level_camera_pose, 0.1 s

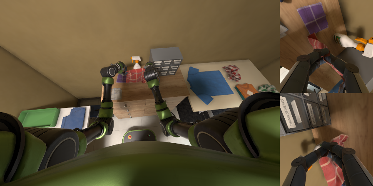R 77 651 561, 2 86 52, -3 52 -86, 0, tips 0 -7 144, 12 -2 144, -12 1 146. L -126 652 546, 23 89 40, 44 -46 77, 0, tips 0 5 145, 12 -2 147, -12 -4 147. Base. Camera 1015, 0 89 46, 100 0 0
R519663390502586552497552414000t500500500i500500500m500500500 L469663386523589540544454577000t500500500i500500500m500500500 B500500500

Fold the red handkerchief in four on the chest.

R520673386502587549497549413000t500517490i500490494m500483492 L469673383520591536546459579000t500479488i500517491m500517491
